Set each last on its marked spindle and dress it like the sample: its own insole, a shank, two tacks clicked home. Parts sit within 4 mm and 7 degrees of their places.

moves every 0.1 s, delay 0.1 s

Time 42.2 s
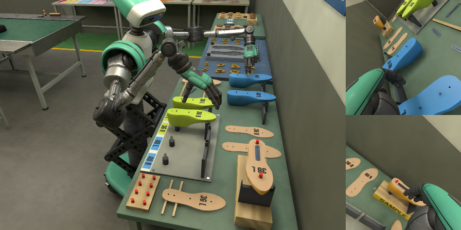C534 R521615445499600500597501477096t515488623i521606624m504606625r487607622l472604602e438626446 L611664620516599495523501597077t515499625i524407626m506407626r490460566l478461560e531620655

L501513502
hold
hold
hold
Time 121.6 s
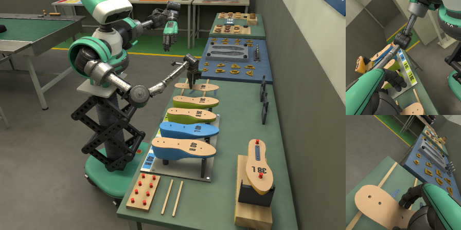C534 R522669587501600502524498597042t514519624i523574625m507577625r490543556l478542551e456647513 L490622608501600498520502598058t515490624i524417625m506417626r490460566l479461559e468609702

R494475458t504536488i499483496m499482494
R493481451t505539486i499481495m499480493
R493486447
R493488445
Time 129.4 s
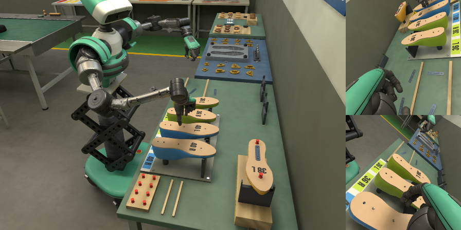C534 R505654477501600500527500596058t515510624i524583625m506583625r490540566l479539560e426631473 L525647613500600499445501584017t517477607i517432608m506457574r490460566l479461559e467615702

L531521503500480499500t501495500i500501500
L531521503500480499500t501496498i501505498m500500499r500500499e510504491
L530522504500480500500t500499500i500501500m501500500r500501500e511504490
L530521504500480500500t500498499i501504499m501500500r500500499e512506488
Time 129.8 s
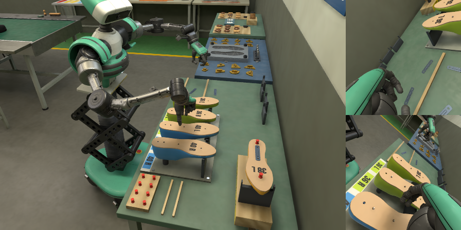C534 R505654477501600500527500596058t515510624i524583625m506583625r490540566l479539560e426631472 L537656614500600499424501565011t517472606i518435607m506457574r490460566l479461559e471617699

L531522503500480499500t500500501i500498501m500500501r499500500e513509486
L531521503501480499500e513507486
Re498497498 L530522503501480500500t500501500
L530523503500480500500
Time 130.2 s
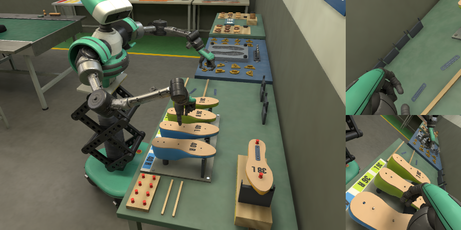C534 R505654477501600500527500596058t515510624i524583625m506583625r490540566l479539560e426632472 L549664616500600500410500543011t517472607i518435608m506457574r490460566l479461559e475619695

L528531503500482499500r501500500
L523537503500485499500
L515533502500490499500
L507525501
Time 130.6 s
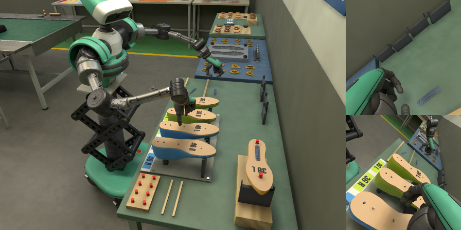C534 R505654477501600500527500596058t515510624i524583625m506583625r490540566l479539560e425631472 L560677617500600499402500519012t517472606i518434608m506457574r490460566l478461559e480624687

L501514500501499500500
hold
hold
hold
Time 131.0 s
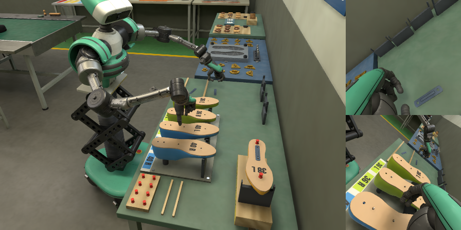C534 R505654477501600500527500596058t515510624i524583625m506583625r490540566l479539560e425631472 L562684617500600500401500515012t517472606i518434608m506457574r490460566l479461559e481627685

hold
hold
L500499499
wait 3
L499506496
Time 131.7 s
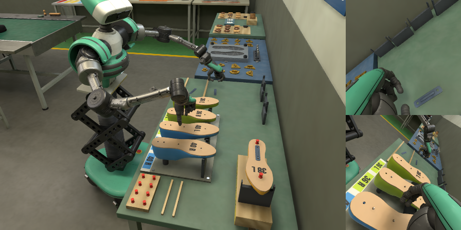C534 R505654477501600500527500596058t515510624i524583625m506583625r490540566l479539560e425631472 L562684617500600500401500515012t517472606i518434608m506457574r490460566l479461559e481627685

L499513492
L498521487
L498525485
L498524485
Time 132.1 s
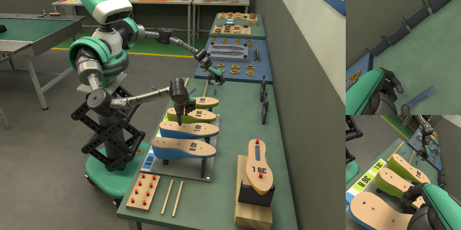C534 R505654477501600500527500596058t515510624i524583625m506583625r490540566l479539560e425631472 L561692612499600500401499515012t517472606i518434608m506457574r490460566l479461559e482631681

L498520489
L499515494
L499512498e500502498
Le500499500
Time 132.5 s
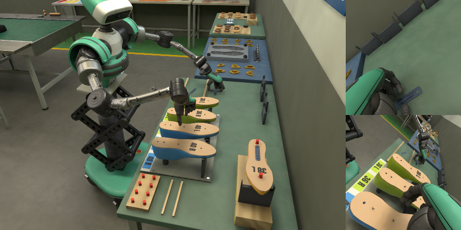C534 R505654477501600500527500596058t515510624i524583625m506583625r490540566l479539560e425631472 L561698609499600500401499515012t517472606i518434608m506457574r490460566l479461559e483633678

hold
L499502500500500500500
Lt500495500i500504500
hold
Li500504501
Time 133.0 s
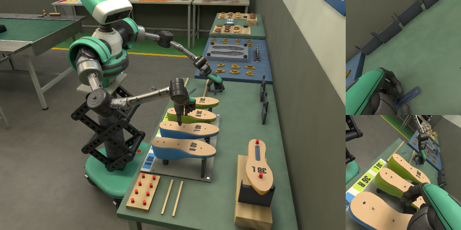C534 R505654477501600500527500596058t515510624i524583625m506583625r490540566l479539560e425631472 L561699609500600500401500515009t517470606i518436607m506457574r490460566l479461559e483633678

Li500504501
L499502501t500499500i500504501
Lt500498500i500504500
Lt500497500
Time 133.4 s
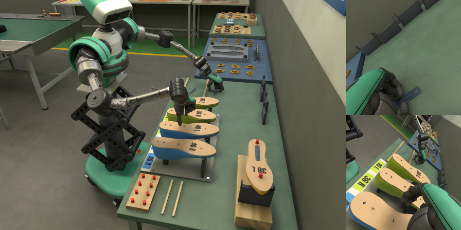C534 R505654477501600500527500596058t515510624i524583625m506583625r490540566l479539560e425631472 L561699609501600500401501515004t517467606i518440608m506457574r490460566l479461559e483633678

Lt501498499i501502499m500500499
Lt501495497i501506497m500500497r500500497l500500498
Lt501492495i502509495l501500497
Lm500500497r500500497
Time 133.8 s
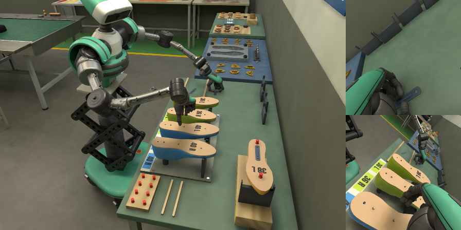C534 R505654477501600500527500596058t515510624i524583625m506583625r490540566l479539560e425631472 L561699609500600500401501515004t518467606i518440607m506457572r490460564l479461558e483633678

Lt501491496m500500497r500500497l501499498
L499500500i501509496m500500497l500500498
L499496500m500500497r500500497l500500498
L499488500
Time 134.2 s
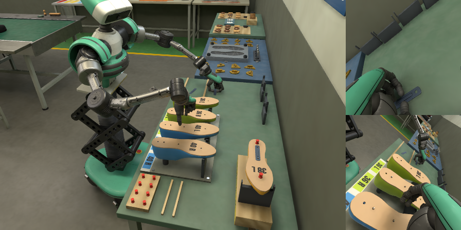C534 R505654477501600500527500596058t515510624i524583625m506583625r490540566l479539560e425631472 L561699609500600500401500515004t518467606i518440607m506457569r491460561l479460555e483633678

L500479500500501500500m500500497r499500497l500499498
L497471496500503500500
L493464489500507500500m500500497r500499498l500499498
L488465481500512500500
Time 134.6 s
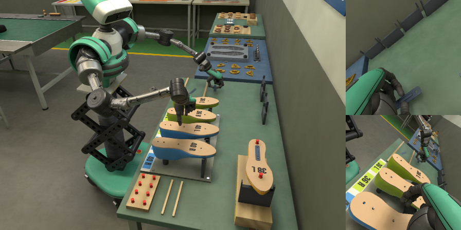C534 R505654477501600500527500596058t515510624i524583625m506583625r490540566l479539560e425631472 L560687607500600500402500520004t518467607i518441608m506457565r490460558l478459553e483630680

L484472475500516500500e503488500
L481481472500519501500t501490495m500499499r499499499l500499499
L480486470500520501500
L480489470500519500500
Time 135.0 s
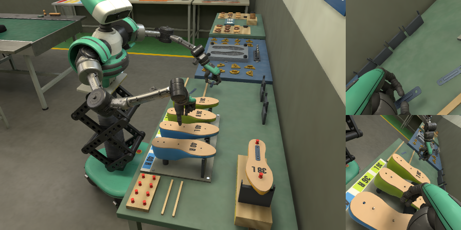C534 R505654477501600500527500596058t515510624i524583625m506583625r490540566l479539560e425630472 L552678596500600500410500544004t518467607i518441608m506456564r490458557l478458552e485626679

L480488470499519500500m500499499r500499499l500500499
L480488470499520500500
L480489470500520501500
L480489470500520501500
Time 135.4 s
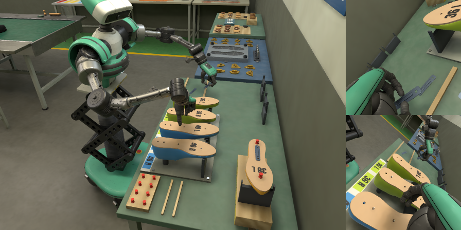C534 R505654477501600500527500596058t515510624i524583625m506583625r490540566l479539560e425630472 L545674584500600500424500565004t518467607i518441608m506455563r490458556l478458551e486626677

L481489470500519500500e507495487
L481489470499519500500
L480489470499519500500
L480488470500520500500
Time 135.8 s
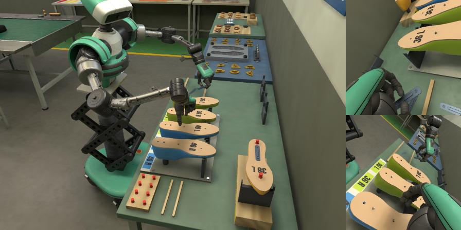C534 R505655477501600500527500596058t515510624i524583625m506583625r490540566l479539560e425631472 L537670572500600500445500584005t518467607i518441608m506455563r490458556l478458551e489624671

L480488470500520500500
L480489470500519501500
L480489471500519501500
L481488470499519500500
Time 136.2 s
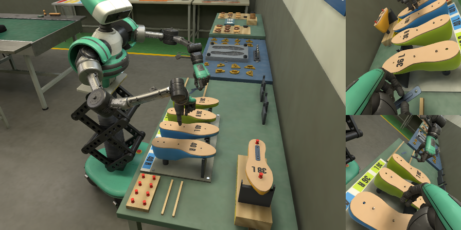C534 R505654477501600500527500596058t515510624i524583625m506583625r490540566l479539560e425631472 L529665559500600500471500596005t518467607i518441608m506455563r490458556l478458551e492624662

L481488470499520500500
L480488470500520500500e504495471
L480488470500519500500e503493469
L481490472500518500500
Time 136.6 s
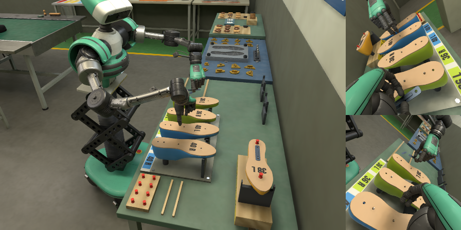C534 R505654477501600500527500596058t515510624i524583625m506583625r490540566l479539560e425631472 L520659545500600500503500600005t518467607i518441608m506455563r490458556l478458551e495622647

L483493474499517500500
L486500480499513500500
L491509487500508500500
L496511494500504500500
